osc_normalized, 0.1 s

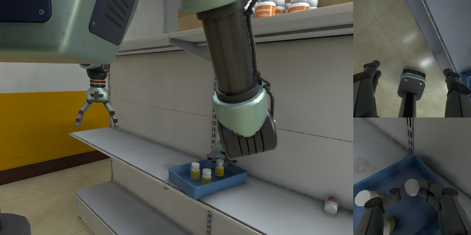R 654 -387 747, 66 3 -75, 4 -100 0, 23, tips 0 -21 145, 12 20 147, -12 18 146. L 677 115 887, -1 5 -100, 19 -98 -5, 126, tips 0 75 145, 12 -74 147, -12 -74 147. Camera -228 -219 1085, 98 1 -18, 2 -100 2

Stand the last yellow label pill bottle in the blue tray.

[0.001, 0.002, -0.018, 0.000, 0.000, 0.000, 0.87, 0.000, -0.024, 0.012, 0.000, 0.024, 0.011, 0.000, 0.016, 0.010, 0.000, 0.000, 0.000, 0.000, 0.000, 0.000, -1.00, 0.000, 0.000, 0.000, 0.000, 0.000, 0.000, 0.000, 0.000, 0.000]
